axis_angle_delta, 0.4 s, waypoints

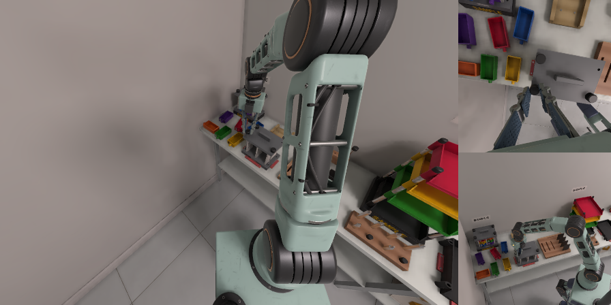R 540 8 145, 1 -1 -100, -38 -92 0, 23. Base. Camera -4 131 647, 63 -3 -78, -6 -100 0

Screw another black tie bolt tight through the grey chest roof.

position: 0.0 0.0 -1.1; rotation: 0.86 0.47 -0.18 0.7; gripper: 0.0
base: 0.0 0.0 0.0
